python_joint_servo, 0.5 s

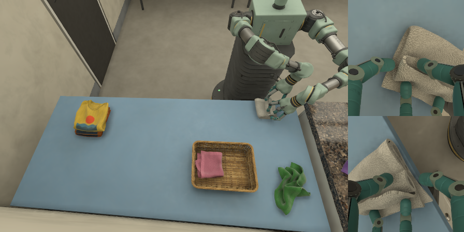R joints 104 -7 -115 97 -116 105 131, 428 13 842, 15 -40 -91, -40 82 -42, 43, tips 0 -29 147, 25 15 147, -26 14 147. L joints 88 22 -95 83 -97 79 -87, 534 9 842, -9 -40 -91, -51 -77 38, 36, tips 0 26 146, 23 -13 146, -22 -13 146. Torso joints 279. Base. Camera 1139 -461 1835, -49 -10 -87, -8 99 -7
right.servo_j([1.823, -0.122, -2.009, 1.693, -2.033, 1.833, 2.283])
right.gripper.move(0.043)
right.move_thumb(0.000, -0.029, 0.147)
right.move_index(0.025, 0.015, 0.147)
right.move_middle(-0.026, 0.014, 0.147)
left.servo_j([1.534, 0.391, -1.651, 1.451, -1.694, 1.381, -1.525])
left.gripper.move(0.036)
left.move_thumb(0.000, 0.026, 0.146)
left.move_index(0.023, -0.013, 0.146)
left.move_middle(-0.022, -0.013, 0.146)
torso.move(0.279)
base.move(0.000, 0.000, 0.000)

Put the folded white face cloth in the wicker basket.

right.servo_j([1.785, -0.013, -1.895, 1.795, -2.071, 1.722, 2.375])
right.gripper.move(0.042)
right.move_thumb(0.000, -0.030, 0.147)
right.move_middle(-0.025, 0.014, 0.147)
left.servo_j([1.638, 0.311, -1.767, 1.388, -1.740, 1.529, -1.547])
left.gripper.move(0.042)
left.move_thumb(0.000, 0.028, 0.147)
left.move_index(0.025, -0.015, 0.147)
left.move_middle(-0.025, -0.014, 0.147)
